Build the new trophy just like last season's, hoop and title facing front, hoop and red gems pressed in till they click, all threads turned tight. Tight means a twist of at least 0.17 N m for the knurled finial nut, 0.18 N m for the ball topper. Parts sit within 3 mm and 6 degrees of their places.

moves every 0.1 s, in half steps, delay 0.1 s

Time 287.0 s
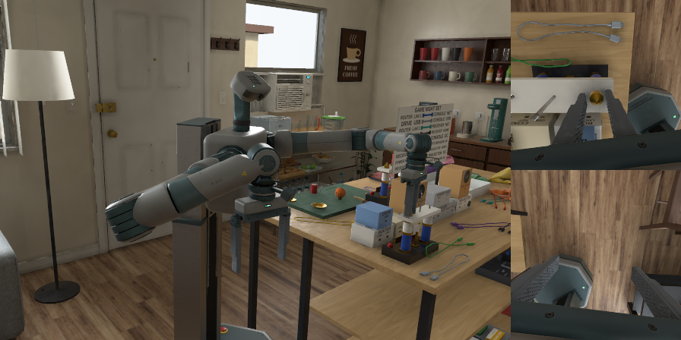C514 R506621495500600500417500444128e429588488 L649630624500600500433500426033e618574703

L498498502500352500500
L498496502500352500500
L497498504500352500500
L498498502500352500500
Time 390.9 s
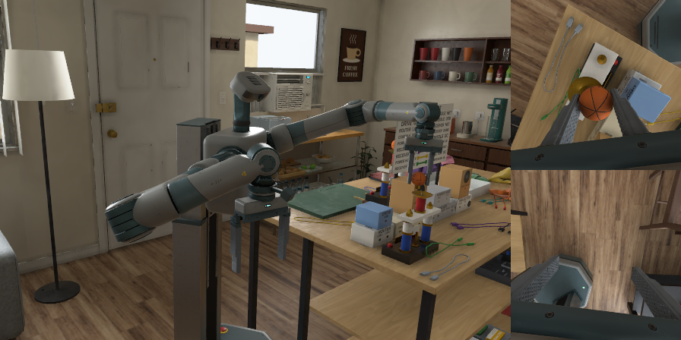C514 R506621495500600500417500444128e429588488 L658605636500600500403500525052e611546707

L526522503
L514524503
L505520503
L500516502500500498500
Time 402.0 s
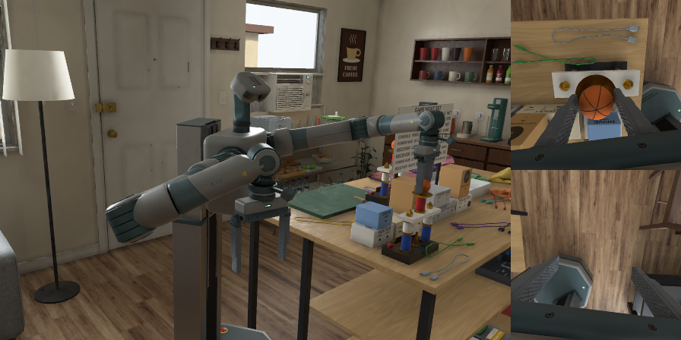C514 R506621495500600500417500444128e429588488 L663611636500600500431500427063e616562706

L498498502500354500500
L498498502500352500500
L498498502498352500500
L500498502498352500500e499490496
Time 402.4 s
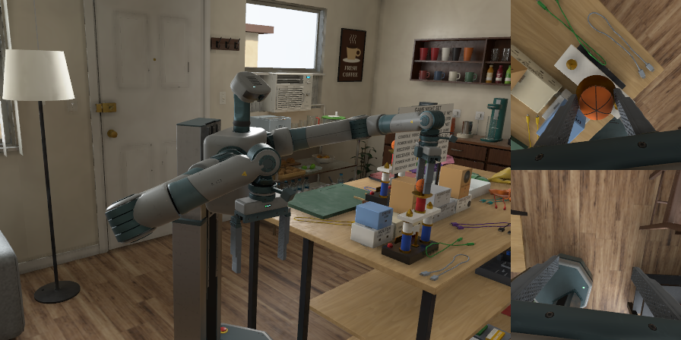C514 R506621495500600500417500444128e429588488 L663611636500600500511500401063e616561705

L499498504498350500500
L499498504500350500500
L497500504500350500500
L498498502500352500500
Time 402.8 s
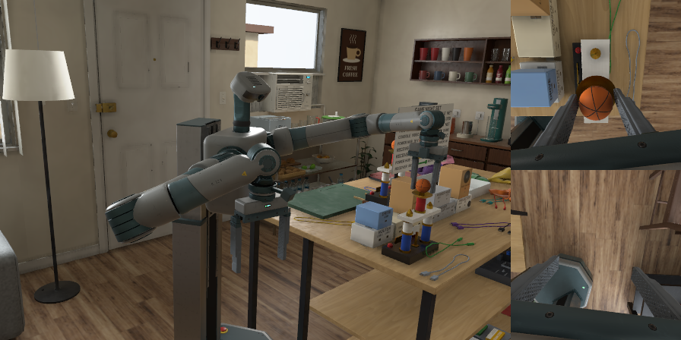C514 R506621495500600500417500444128e429588488 L663611637500600500581500441063e615559706

L498498502498352500500
L499498504498352500500e499486496
L499498504500352500500
L497498504500352500500
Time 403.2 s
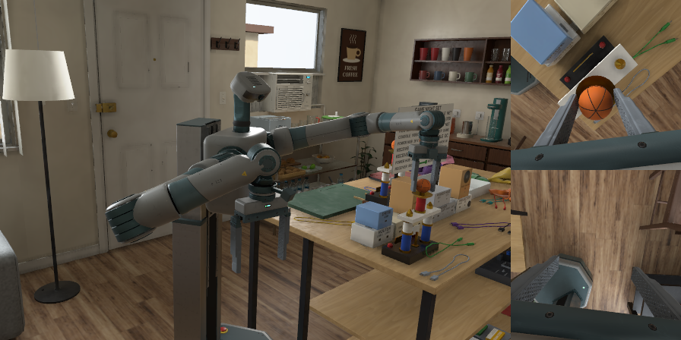C514 R506621495500600500417500444128e429588488 L663611636500600500598500519063e615558706

L498498502500352500500
L498498502500350500500
L500498502500350500500
L497498504500352500500
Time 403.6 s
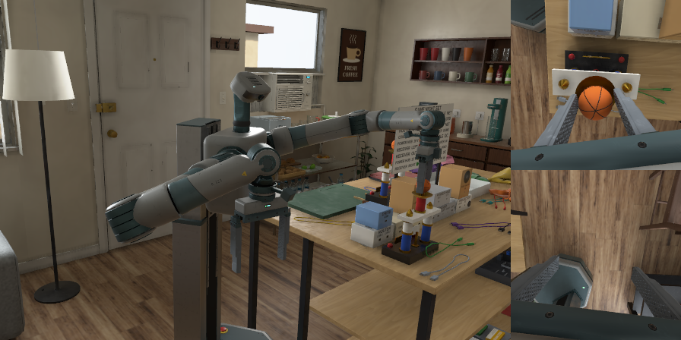C514 R506621495500600500417500444128e429588488 L663611636500600500562500579063e615556706

L497498504500352500500
L497498504500352500500e495482497
L499498504500352500500
L500498502500352498500
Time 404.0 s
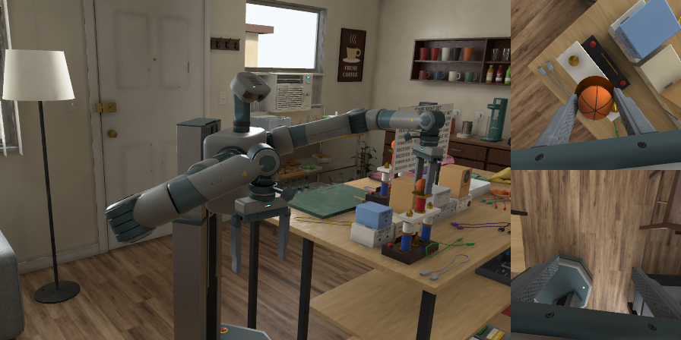C514 R506621495500600500417500444128e429588488 L663611636500600500474500597063e614554706

L500498502500350500500
L498498502500350500500
L497498504500352500500
L497498504500360500500
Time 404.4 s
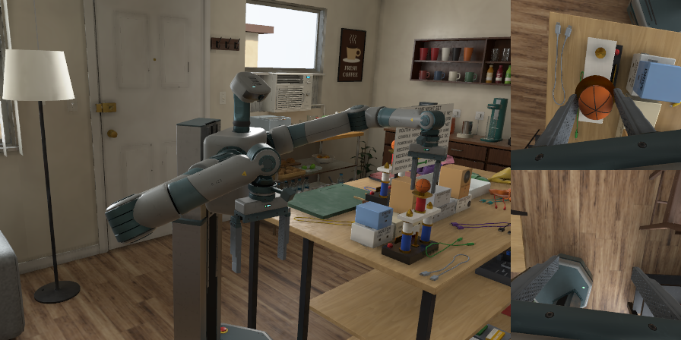C514 R506621495500600500417500444128e429588488 L663611636500600500412500547063e613551705

L497498504500398500500
L500498502500448500487
L500498502500520500500
L498498502500580500500
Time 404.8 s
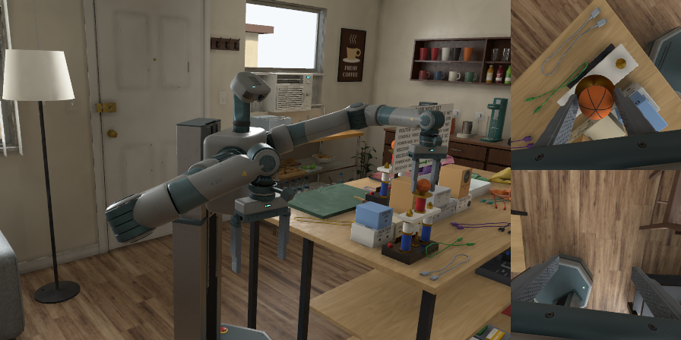C514 R506621495500600500417500444128e429588488 L663611636500600500401500487054e612549705

L500498502500622500500
L500498502500640500500
L498498502500646500500
L497498504500648500500e505514497
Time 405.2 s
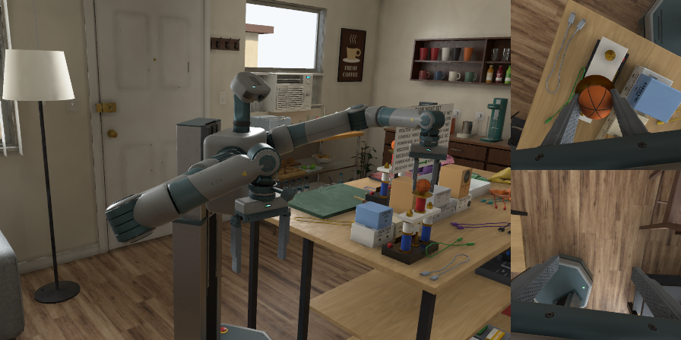C514 R506621495500600500417500444128e429588488 L663611636500600500408500539051e613551705

L497498504500650500500
L497498504500650500500
L497498504500650500500
L497498504500648500500
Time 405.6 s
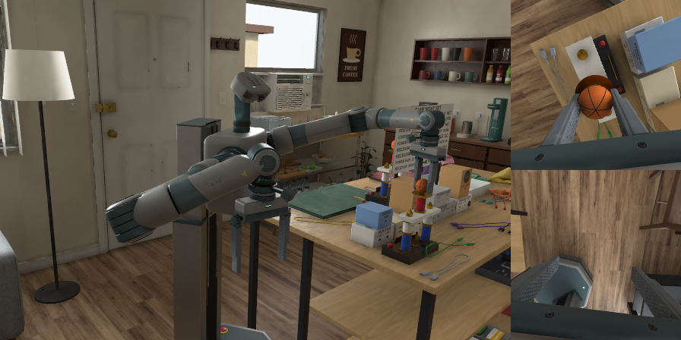C514 R506621495500600500417500444128e429588488 L663611636500600500466500594051e614553706

L497498504500648502500
L497498504500648500500
L497498504500648500500
L497498505500650500500
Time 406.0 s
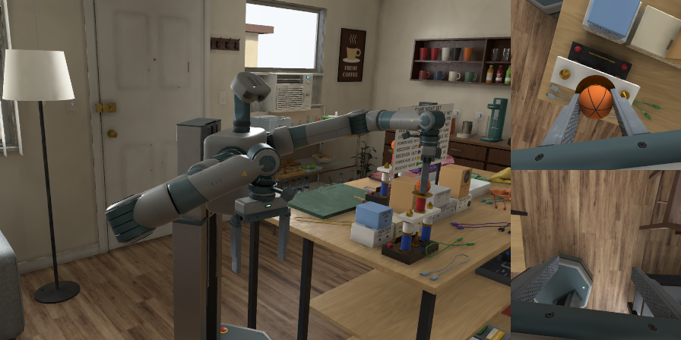C514 R506621495500600500417500444128e429588488 L663611636500600500546500589051e615556706

L497498505500650500500e503508495
L497498505500650500500
L497498505500648500500
L499498506500648500500
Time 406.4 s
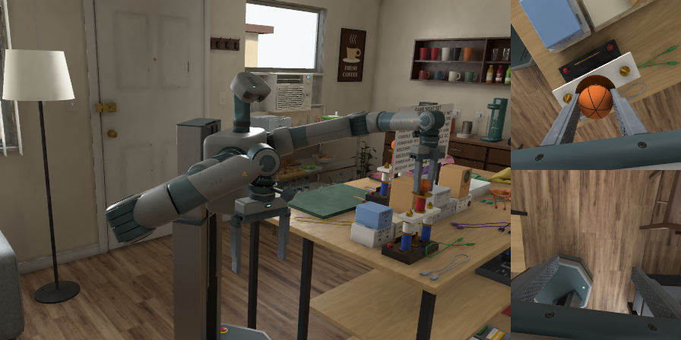C514 R506621495500600500417500444128e429588488 L663611636500600500596500527051e615558706

L499498506500648500500
L499498506500648500500
L499498506500648500500
L499498506500648500500
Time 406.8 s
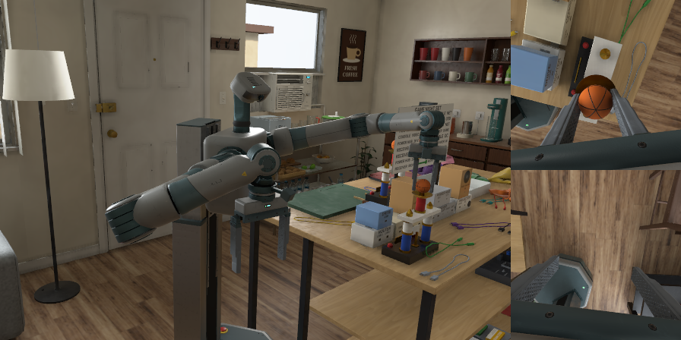C514 R506621495500600500417500444128e429588488 L663611636500600500590500457051e615560706

L501496506500650500500
L501496506500650500500
L501496506500650500500
L501496504500648498500e501502494
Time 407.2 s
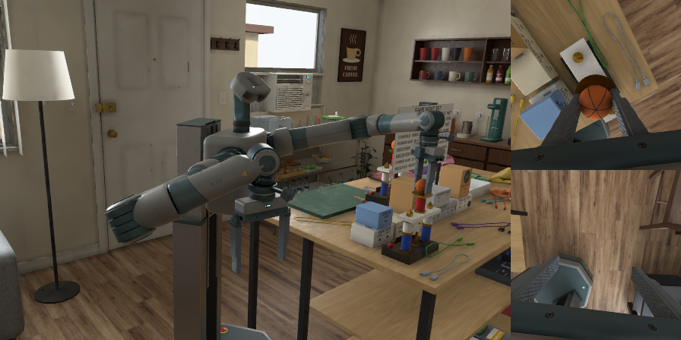C514 R506621495500600500417500444128e429588488 L663611636500600500519500402051e616561706

L501496504500648498500
L501496504500640498500
L501496504500602500500
L499496504500560500500
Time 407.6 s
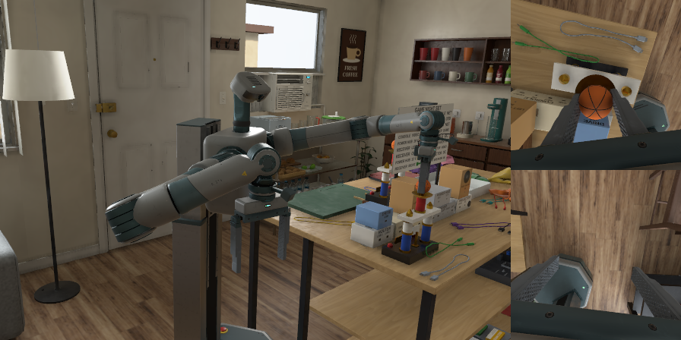C514 R506621495500600500417500444128e429588488 L663611636500600500442500419051e616562705

hold
hold
hold
hold
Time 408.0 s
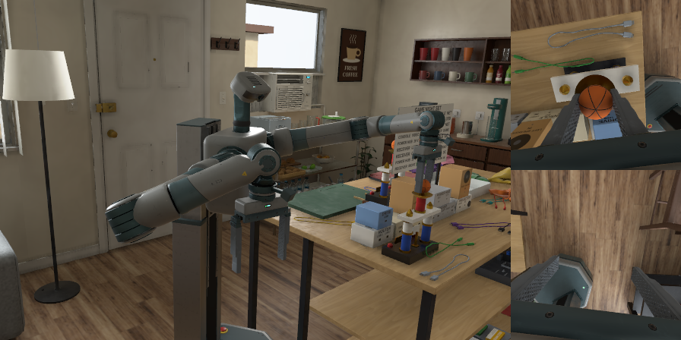C514 R506621495500600500417500444128e429588488 L663611636500600500423500436051e616562705

L500496502500454500511
L500496502500408500500
L500496502500372500500
L499500504500358500500
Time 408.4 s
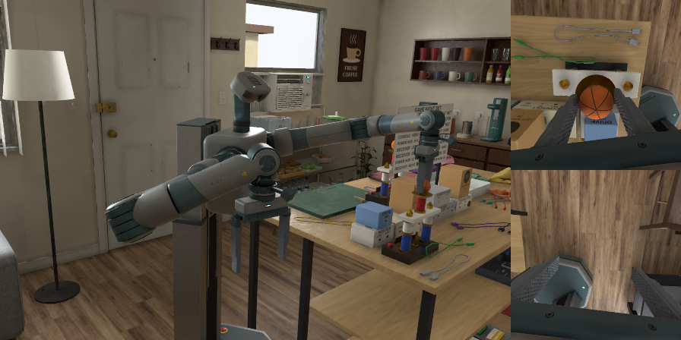C514 R506621495500600500417500444128e429588488 L663611636500600500436500423062e616562705

L499500504500354500500
L497498504500352500500e496488501
L498498502500352500500
L498498502500350500500
